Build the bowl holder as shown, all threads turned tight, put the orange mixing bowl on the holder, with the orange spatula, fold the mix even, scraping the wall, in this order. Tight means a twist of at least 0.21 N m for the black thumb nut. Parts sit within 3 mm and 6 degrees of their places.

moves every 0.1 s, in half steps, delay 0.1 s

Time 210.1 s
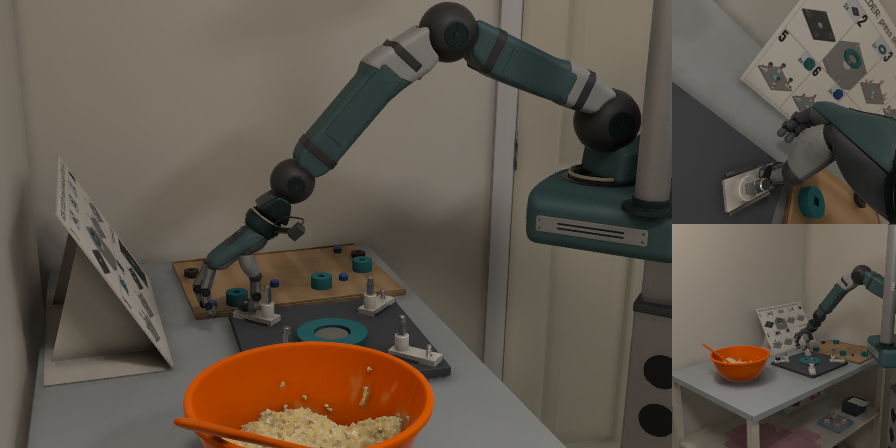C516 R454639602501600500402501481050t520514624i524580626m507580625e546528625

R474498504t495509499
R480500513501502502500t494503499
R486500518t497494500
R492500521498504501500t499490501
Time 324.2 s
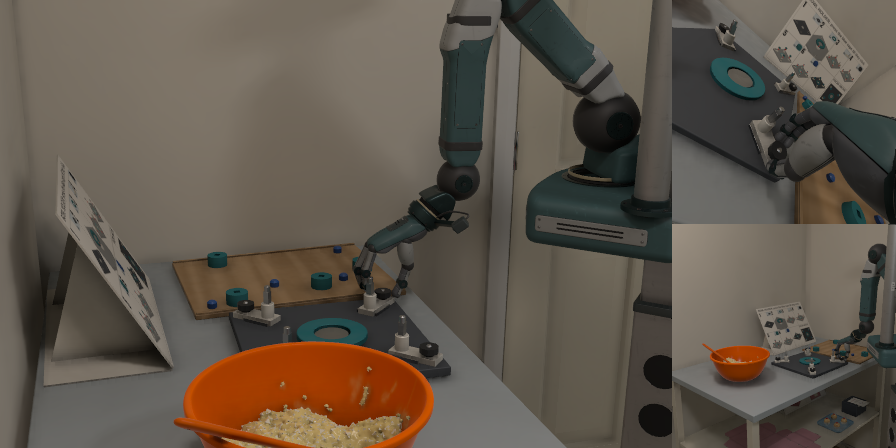C516 R520640621490599497401489488031t515524624i524569625m506569625e564503632

R502500496521474503500
R501500497518478503500
R501500497510488501500
hold
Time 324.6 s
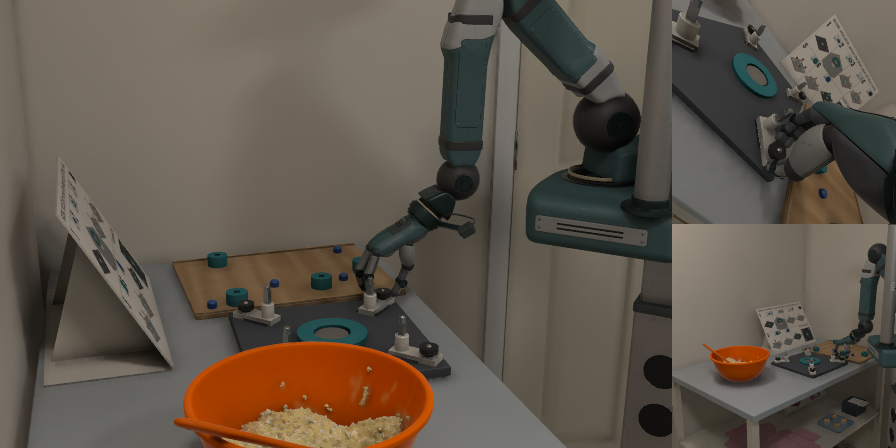C516 R521640621487599509405490470031t515524624i524569625m506569625e565503631

hold
Rt500505500i500496500m501496500
hold
Rt500505500i500496500
Rt501500500m500501500
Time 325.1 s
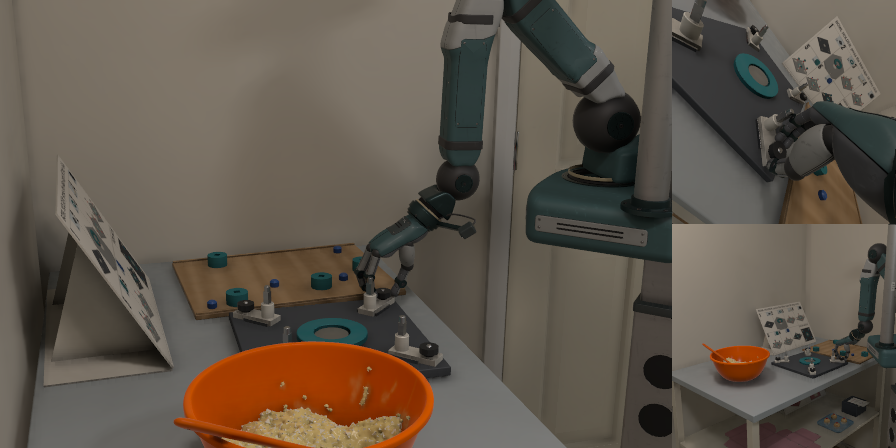C516 R521640621487599509405490470026t515526625i524567625m507567625e565503631

Rt501511498i499496499m499496499
Rt502523492i499490497m499490496
Rt504534486i498484494m499484493
hold
R498498501497504499500i497483495m500484494
R498498501489514497500
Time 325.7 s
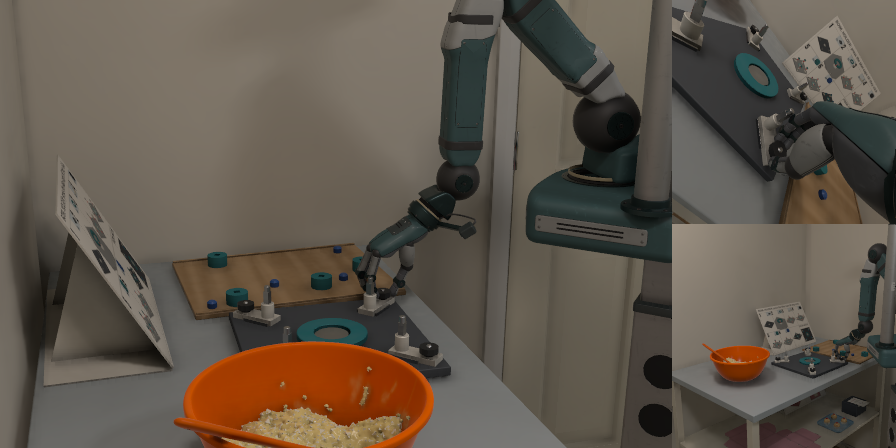C516 R521640621487599509405491470021t514529624i524565625m506565624e565503631

R497498502482524497500
R498498504477528498500
R498500504477528498500
R499500503477528498500t509532486i498485494
